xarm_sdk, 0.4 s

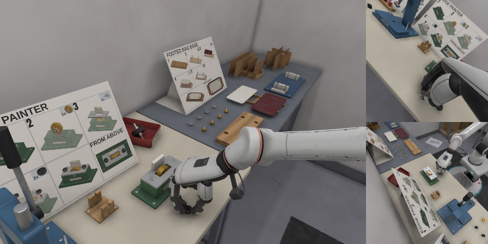R 568 27 22, 0 0 -100, 93 37 0, 15, tips 21 47 176, 34 82 178, 9 85 178, -14 58 83, -30 58 76. Camera 283 455 643, 52 -66 -54, -75 -66 8
arm.set_servo_cartesian([568.1, 26.8, 21.6, 179.9, -0.1, 111.5])
arm.set_gripper_position(92)
arm.move_thumb(21.3, 47.5, 176.3)
arm.move_index(33.5, 81.9, 178.3)
arm.move_middle(8.6, 85.1, 177.6)
arm.move_ring(-13.7, 58.1, 83.5)
arm.move_little(-30.3, 58.1, 75.6)

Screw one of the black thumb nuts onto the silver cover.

arm.set_servo_cartesian([568.2, 27.0, 45.4, 179.9, 0.0, 111.5])
arm.set_gripper_position(0)
arm.move_thumb(22.6, 60.5, 172.3)
arm.move_index(32.1, 75.1, 176.1)
arm.move_middle(8.3, 78.6, 175.2)
arm.move_ring(-14.8, 59.3, 79.9)
arm.move_little(-30.1, 59.0, 72.9)
